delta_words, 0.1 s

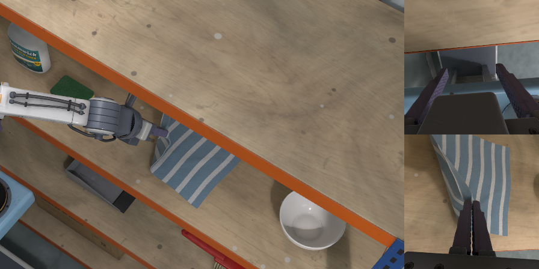R -5 1316 780, 47 81 35, 80 -22 -56, 2. L -448 1463 887, 0 100 0, 84 0 -55, 80. Camera 2434, 6 86 51, 100 -7 0

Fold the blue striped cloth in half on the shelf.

R right 24 down 6 near 41 tipaway 2 ccw 3 tipleft 1 close 1 L right 0
